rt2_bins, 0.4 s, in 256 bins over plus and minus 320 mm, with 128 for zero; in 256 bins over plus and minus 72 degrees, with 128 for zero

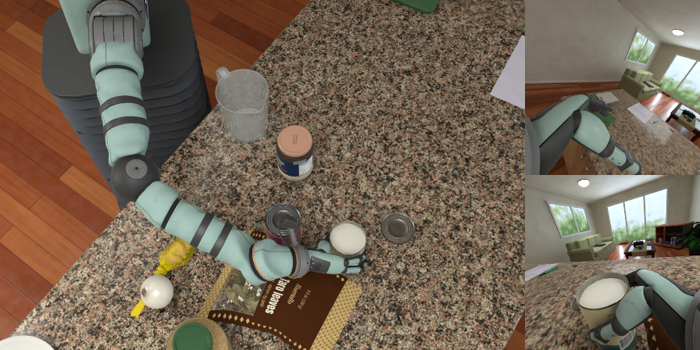R 439 -680 70, 60 58 -55, 70 -72 0, 65, tips 11 -1 105, 17 77 105, 3 78 105. L 367 80 408, 31 -83 -46, -91 -40 10, 81, tips 13 10 103, 18 -89 104, 3 -89 105. Camera 268 -1093 1205, 2 47 -88, 99 -15 -6

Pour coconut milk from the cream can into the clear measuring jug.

0 128 128 132 128 128 128 94 128 128 128 128 128 128 128 128 128 128 128 128 128 128 128 0 128 128 128 128 128 128 128 128 128
